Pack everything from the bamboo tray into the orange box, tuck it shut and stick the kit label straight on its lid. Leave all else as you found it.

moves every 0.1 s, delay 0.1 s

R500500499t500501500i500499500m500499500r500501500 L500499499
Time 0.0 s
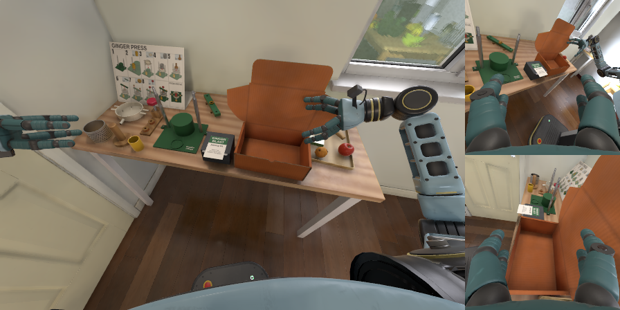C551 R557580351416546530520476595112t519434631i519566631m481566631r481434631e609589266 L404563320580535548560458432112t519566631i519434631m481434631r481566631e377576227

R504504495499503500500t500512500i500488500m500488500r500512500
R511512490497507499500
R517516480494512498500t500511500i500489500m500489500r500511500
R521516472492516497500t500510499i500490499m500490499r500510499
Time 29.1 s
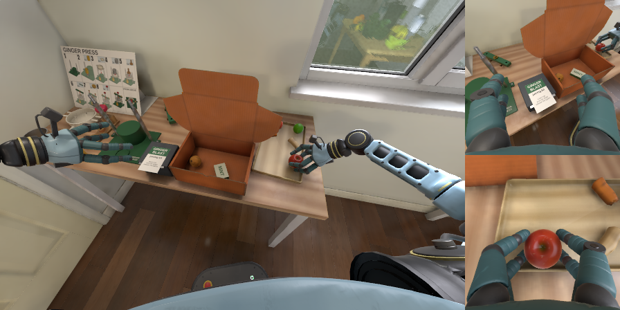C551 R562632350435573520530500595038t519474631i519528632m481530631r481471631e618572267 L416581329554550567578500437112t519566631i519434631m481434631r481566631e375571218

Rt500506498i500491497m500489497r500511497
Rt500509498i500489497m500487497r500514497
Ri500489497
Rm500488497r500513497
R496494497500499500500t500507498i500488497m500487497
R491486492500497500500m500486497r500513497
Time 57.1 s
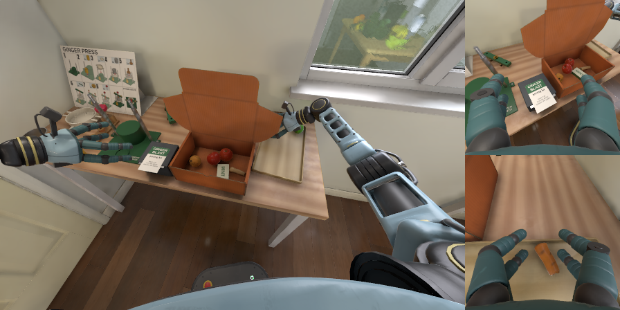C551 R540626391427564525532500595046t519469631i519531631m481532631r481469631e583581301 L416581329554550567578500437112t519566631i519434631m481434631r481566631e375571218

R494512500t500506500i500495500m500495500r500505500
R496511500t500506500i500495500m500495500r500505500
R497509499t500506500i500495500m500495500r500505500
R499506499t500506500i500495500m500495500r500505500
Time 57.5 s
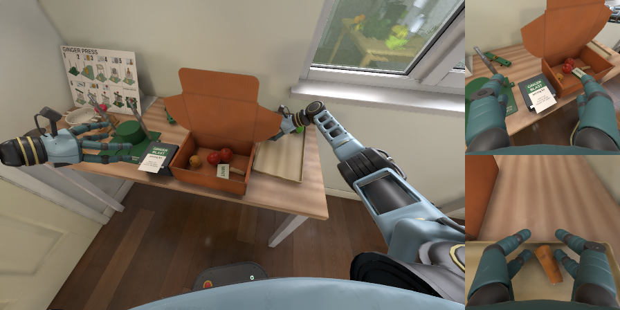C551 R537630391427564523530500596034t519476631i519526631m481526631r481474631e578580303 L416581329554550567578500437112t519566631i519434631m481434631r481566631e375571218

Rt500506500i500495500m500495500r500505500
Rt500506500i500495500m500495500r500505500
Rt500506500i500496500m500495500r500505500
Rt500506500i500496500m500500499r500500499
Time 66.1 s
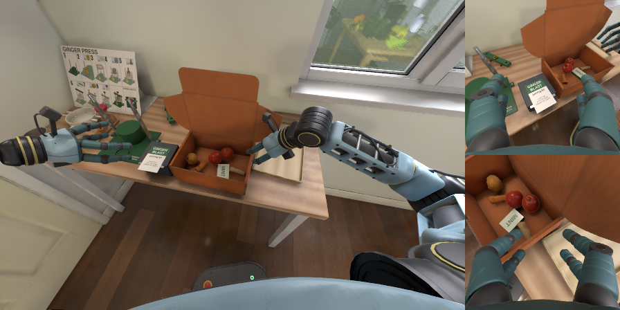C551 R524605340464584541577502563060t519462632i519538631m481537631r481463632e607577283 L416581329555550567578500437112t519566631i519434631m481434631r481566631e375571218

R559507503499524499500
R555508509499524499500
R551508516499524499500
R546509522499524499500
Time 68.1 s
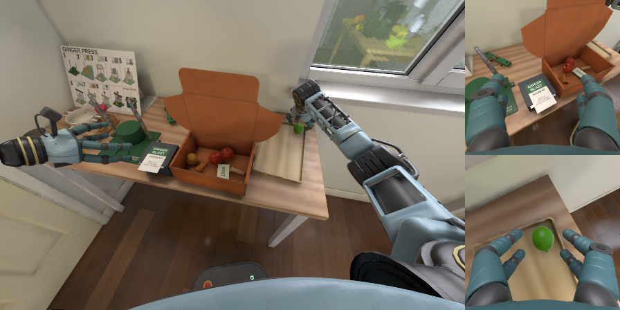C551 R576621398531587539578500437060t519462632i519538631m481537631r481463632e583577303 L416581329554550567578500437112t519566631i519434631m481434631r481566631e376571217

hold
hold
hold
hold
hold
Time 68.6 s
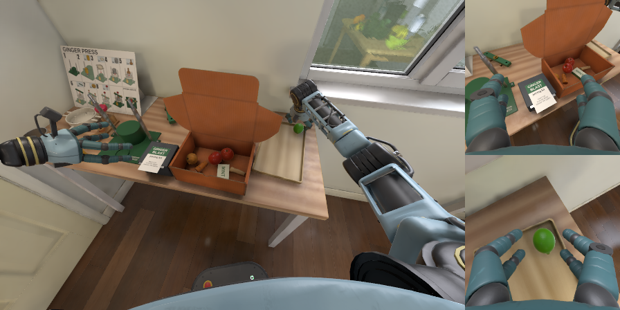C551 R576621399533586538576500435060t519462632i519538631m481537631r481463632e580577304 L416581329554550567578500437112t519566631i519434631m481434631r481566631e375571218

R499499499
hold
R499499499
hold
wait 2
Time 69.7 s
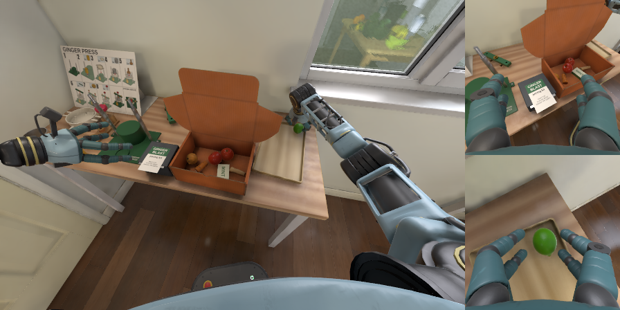C551 R576625399533587538576500435051t519467632i519534631m481533631r481467632e579578304 L416581329554550567578500437112t519566631i519434631m481434631r481566631e375571218

R503519500t500505500i500495500m500495500r500505500
R502512499t500505500i500495500m500495500r500505500
Rt500505500i500495500m500495500r500505500
Rt500505500i500495500m500495500r500506500
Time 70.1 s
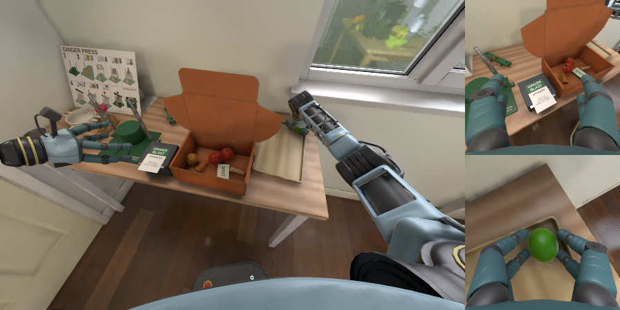C551 R577632400533587538576500435040t519473631i519529631m481528631r481472631e577579304 L416581329554550567578500437112t519566631i519434631m481434631r481566631e375571218

Rt500505500i500495500m500495500r500505500
Rt499500500i500495500m500501500r500506500
Ri500499500m500501500r500506500
Ri500501500r500503500
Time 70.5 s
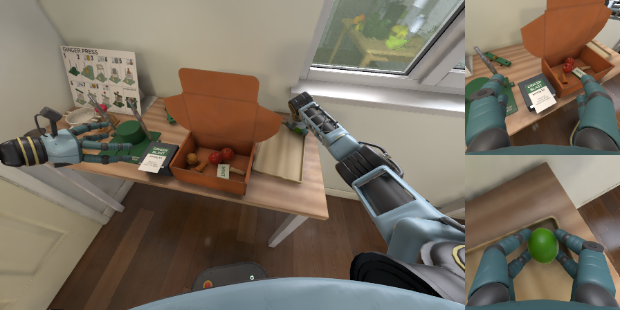C551 R577632400533586538576500435033t519475632i519524631m481526631r481478631e577579304 L416581329554550567578500437112t519566631i519434631m481434631r481566631e375571218

Rt500507498i500494498m500492498r500505498
Rt500511497i500486496m500485496r500512495
Rt500511497i500484495m500483496r500514495
Rt500508498i500487497m500487497r500511497
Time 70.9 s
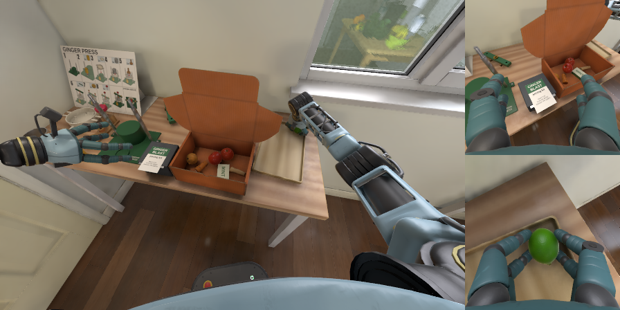C551 R577633400533586538576500435031t518477631i519524631m481525631r481480631e577579304 L416581329554550567578500437112t519566631i519434631m481434631r481566631e375571218

Rm500488497r500510497
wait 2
R498496494500496500500
R495492486500492500500
R490488470500486500500e539510476
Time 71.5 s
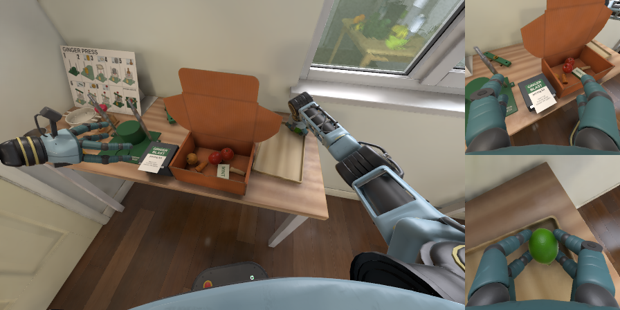C551 R577632400532586539577500436029t518478631i519523631m481524631r481480631e578580304 L416581329554550567578500437112t519566631i519434631m481434631r481566631e375571218

R485486454500481500500t500509498i500487496m500487497r500512496e551509466
R479485442500479500500t500510497i500485495m500485496r500514495e554505461
R475485436499478500500t500511497i500483495m500484495r500515495
R472485435499478500500
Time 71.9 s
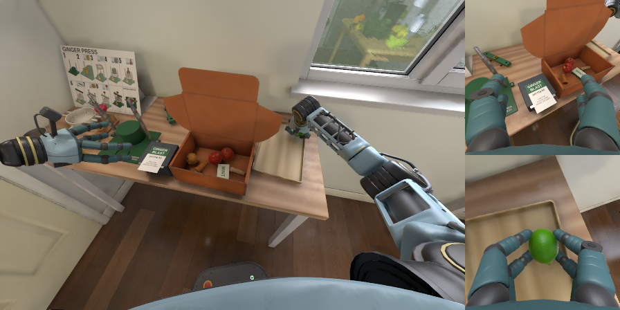C551 R572628387525586545587500452029t519478631i519523631m481524631r481480631e593582294 L416581329555550567578500437112t519566631i519434631m481434631r481566631e375571218

R470485437498478500500
R468485439498478501500
R466484441498478501500
R464482443499477501500
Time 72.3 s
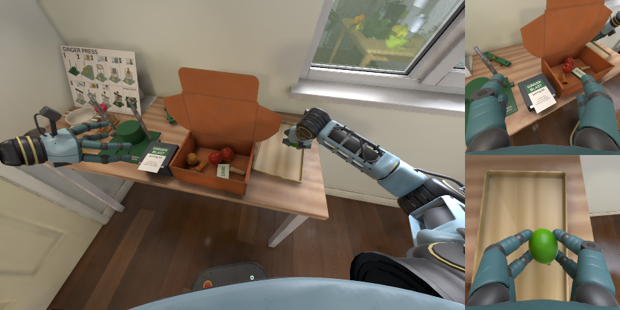C551 R562622366513586550597500475028t519478631i519523631m481523631r481480631e606580282 L416581329555550567578500437112t519566631i519434631m481434631r481566631e375571218

R461480447499477500500e515485488
R458479454499476500500
R455478462499476500500
R453478470499476500500
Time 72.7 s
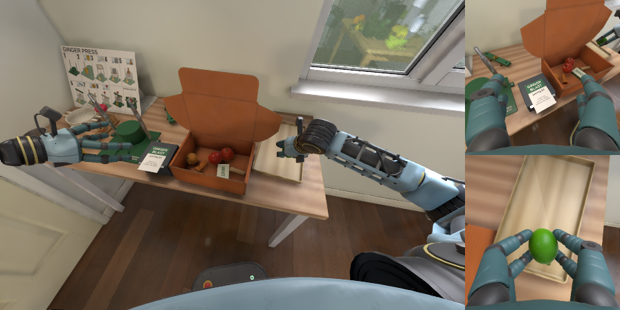C551 R549616349500586551600499502028t519478631i519523631m481523631r481480631e612575277 L416581329555550567578500437112t519566631i519434631m481434631r481566631e375571218

R450477477499476500500
R448477485499476501500
R446478492499475501500
R443481499500476501500
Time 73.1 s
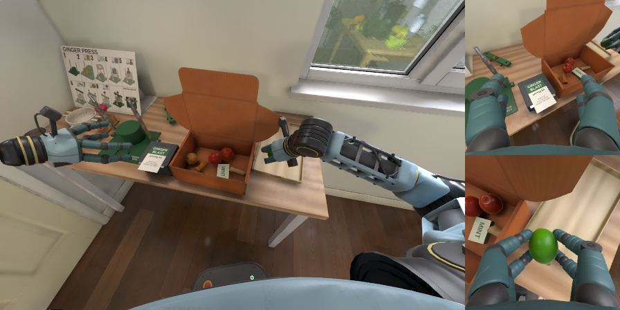C551 R532609340486586548596499529028t519478631i519523631m481523631r481480631e608578282 L416581329554550567578500437112t519566631i519434631m481434631r481566631e375571218

R441485504500476500500e460509534
R439495508500477500500e457508532
R439507510500478500500e457509527
R444524508500481501500e462514517
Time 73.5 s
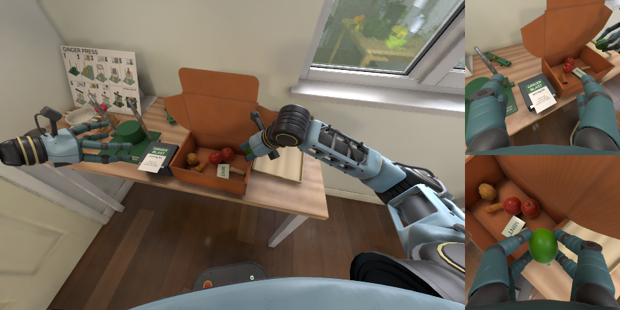C551 R510604341472587541582499558028t519478631i519523631m481523631r481480631e591583295 L416581329554550567578500437112t519566631i519434631m481434631r481566631e375571218

R452539506501485501500e468517508
R463549502501490501500e476519500
R473552500501494501500e483519495
R483545499
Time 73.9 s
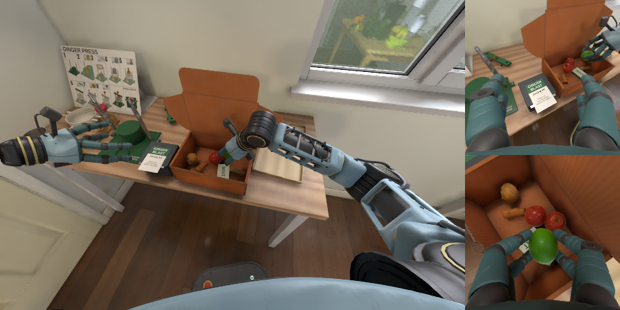C551 R494615343466587536571500570028t519478631i519523631m481523631r481480631e583587297 L416581329554550567578500437112t519566631i519434631m481434631r481566631e376571218

R491534499
R497520499
hold
Rt500509497i501486495m501487496r501512496
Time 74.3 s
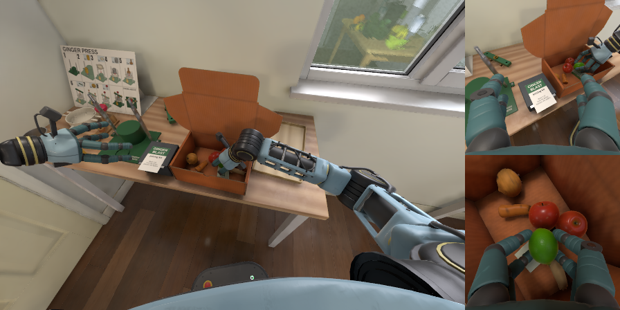C551 R489627343464587535570500572028t519478631i519523631m481523631r481480631e579591296 L416581329554550567578500437112t519566631i519434631m481434631r481566631e376571218

Rt500507498i501489496m501489497r501509497
Ri501489496m501489497r501510497
R501500499i501488496m501489497r501510497
Ri501488496m501489497r501510497
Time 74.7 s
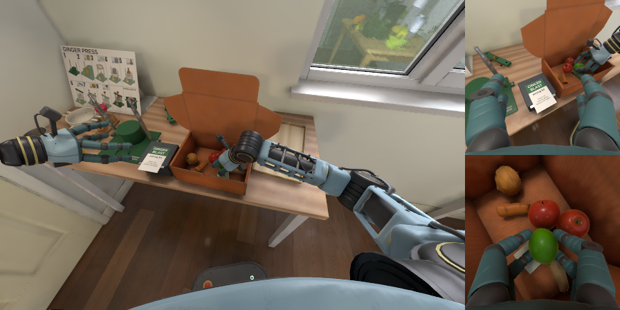C551 R489628343464587535570500572029t519478631i519523631m481523631r481480631e580592295 L416581329554550567578500437112t519566631i519434631m481434631r481566631e375571218

hold
R502500499
hold
hold
hold
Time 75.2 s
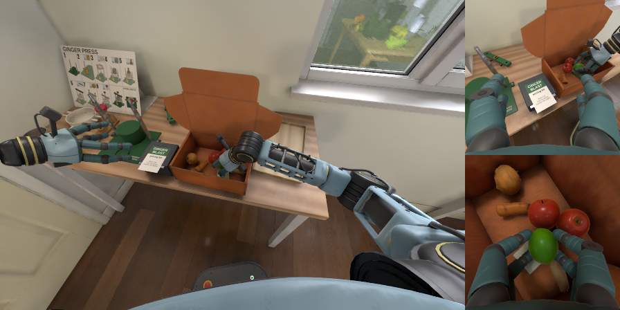C551 R490628343464587535570500572029t519478631i519523631m481523631r481480631e580592295 L416581329554550567578500437112t519566631i519434631m481434631r481566631e375571218

Rt500506499i501491498m501492498r501508498
R501499499t500502499i500497499m500497499r500503499
Rt500499500i500501500m500501500r500499500
Rt500497500i500503500m500503500r500497500
Rt500495500i500505500m500505500r500495500
Rt500490500i500510500m500510500r500487500
Rt500492500i500508500r500489500
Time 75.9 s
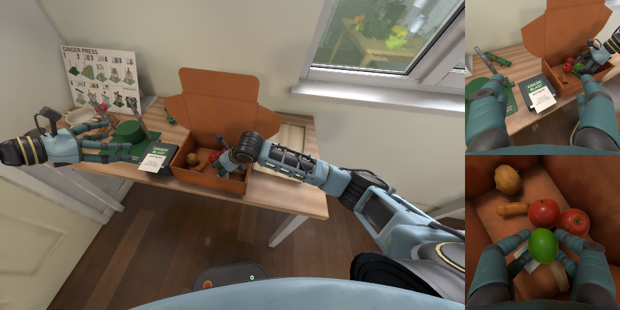C551 R490628343464587535570500572035t519474631i519526631m481527631r481477631e580592295 L416581329554550567578500437112t519566631i519434631m481434631r481566631e376571218

Ri500505500m500505500r500493500
Rt500499500m500501500
hold
R501499499
hold
R502497499
R504490500
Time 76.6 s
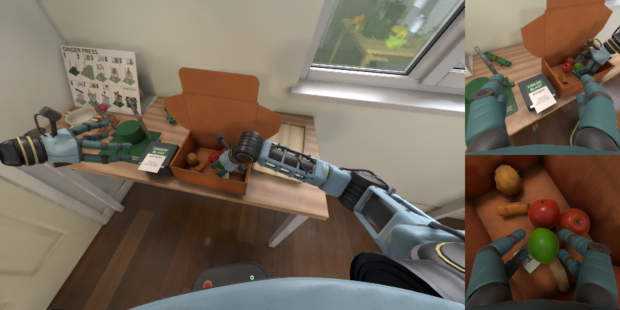C551 R490628343464587535570500572050t519467631i519533631m481534631r481467631e580592295 L416581329554550567578500437112t519566631i519434631m481434631r481566631e375571218

R507482500500499499500
R513478501498496496500
R517480501496492493500
R517488499493488490500
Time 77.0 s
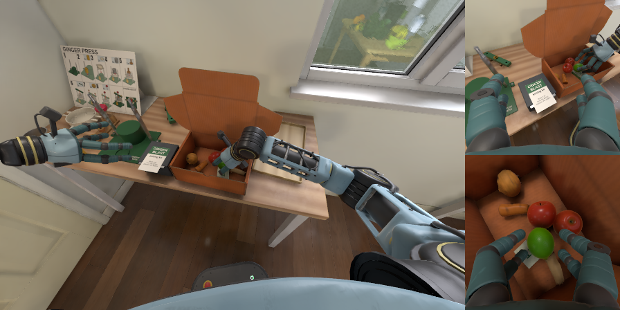C551 R491624343465587534569499573050t519467631i519533631m481533631r481467631e581590296 L416581329554550567578500437112t519566631i519434631m481434631r481566631e376571218

R514497498492486488500
R511503497492485486500
R509506496492485486500
R509507495492485486500
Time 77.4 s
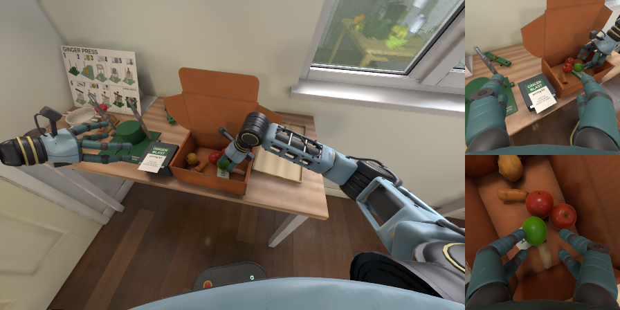C551 R497622342474594521555497584050t519467631i519533631m481533631r481467631e579585300 L416581329554550567578500437112t519566631i519434631m481434631r481566631e375571218

R509507496491485486500
R510508496491485486500
R510508496492486486500
R510507496493488488500
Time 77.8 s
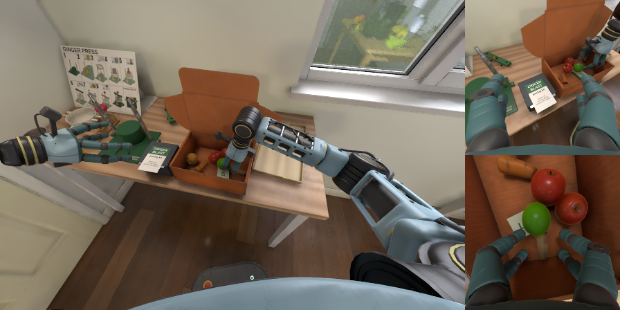C551 R500624341486599509540497591050t519467631i519533631m481533631r481467631e575583303 L416581329554550567578500437112t519566631i519434631m481434631r481566631e375571218

R509505496495490490500
hold
R504501498
hold
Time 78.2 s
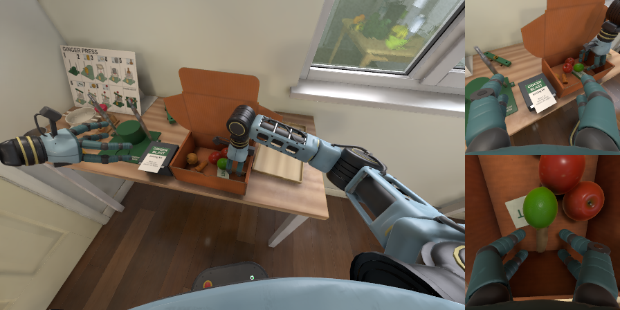C551 R503627340498600501528499596050t519467631i519533631m481533631r481467631e572581305 L416581329554550567578500437112t519566631i519434631m481434631r481566631e376571218

hold
R501500499500500500500
hold
R501502499t500512500i500488500m500488500r500512500
R501506500
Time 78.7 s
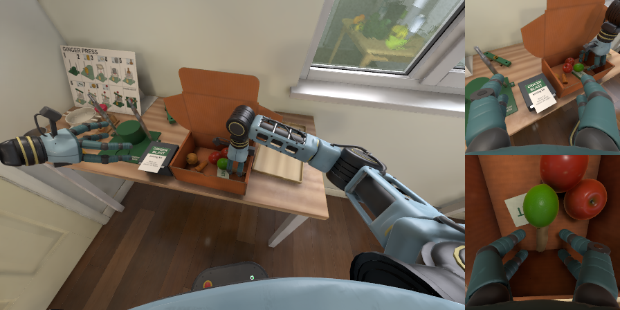C551 R503627340499600501528499596049t519467631i519533631m481533631r481467631e572581305 L416581329554550567578500437112t519566631i519434631m481434631r481566631e376571218

R501511500t500512500i500488500m500488500r500512500
R502514499t500511500i500488500m500488500r500512500
R502515499t500503499i500496499m500495499r500505499e501502499
R502514500t500503500i500496500m500496500r500504500
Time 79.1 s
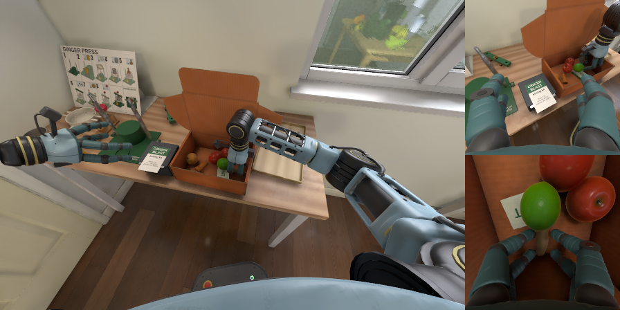C551 R503631340499600501528500596019t519483631i519518631m481519631r481482631e572582304 L416581329554550567578500437112t519566631i519434631m481434631r481566631e376571218

R502511500t500501499i500498499m500498499r500503499
R502508500t500505499i500493498m500493498r500507498
R502508500t500506499i500492498m500492498r500508498
R502508500r500506499
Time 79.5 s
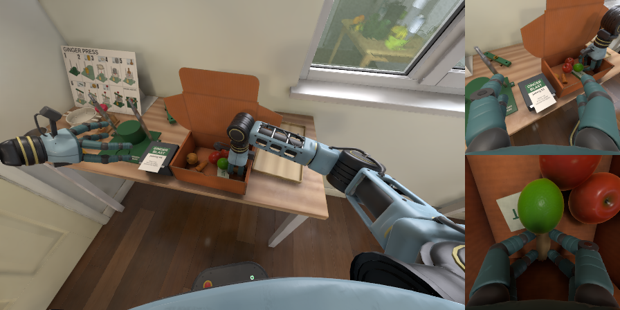C551 R503633340498600501528499596017t519484630i519517630m481515630r481486630e572583305 L416581329555550567578500437112t519566631i519434631m481434631r481566631e376571219

Rm500496499
Rr500506499
R501507501
R499507502
R496507503
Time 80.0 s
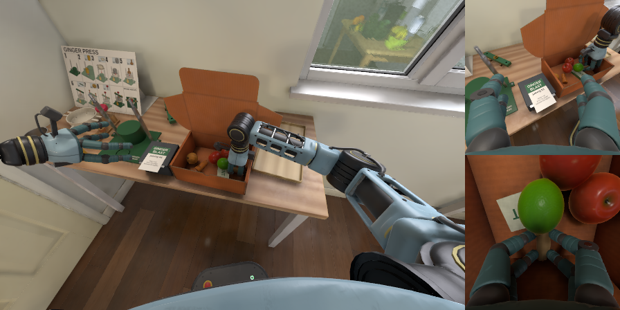C551 R503633341498600501528499596016t519484631i519517630m481514630r481486630e572583305 L416581329554550567578500437112t519566631i519434631m481434631r481566631e375571219

R494506503
R492507503
R492507502
R495507502
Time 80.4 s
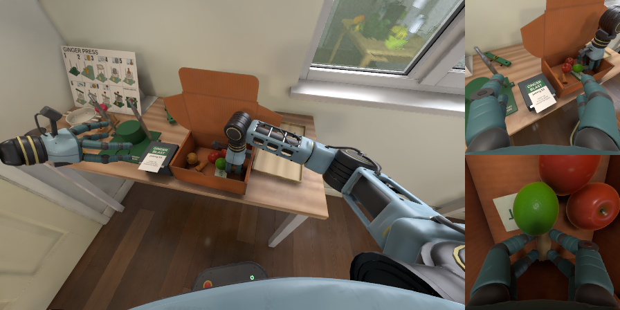C551 R500633342498600501528499596016t519484631i519517630m481514630r481486630e569582306 L416581329554550567578500437112t519566631i519434631m481434631r481566631e375571219

hold
R500507500
hold
hold
Rt500503499i500493499r500504499 Lt500495500i500505500m500505500r500495500
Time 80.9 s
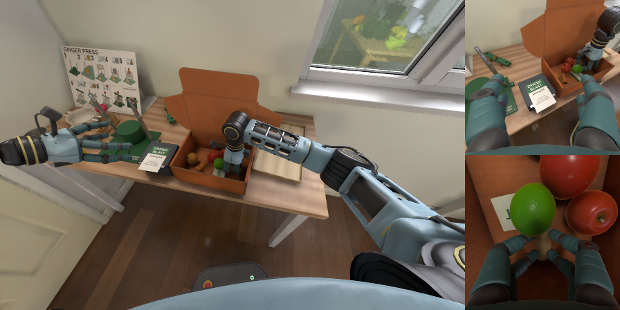C551 R499633342498600501528499596016t519485631i519517631m481514630r481486630e568582306 L416581329554550567578500437112t519566631i519434631m481434631r481566631e375571219

R501504499t500501500i500497500m500498500r500502500 Lt500488500i500512500m500512500r500488500
R501494499500500502500t500499500i500501500m500501500r500499500 Lt500488500i500512500m500512500r500488500
R501481497502501505500t500497500i500503500m500503500r500497500 Lt500489500i500511500m500511500r500489500
R500464494505503511500t500495500i500505500m500505500r500495500 Lt500489500i500511500m500511500r500489500
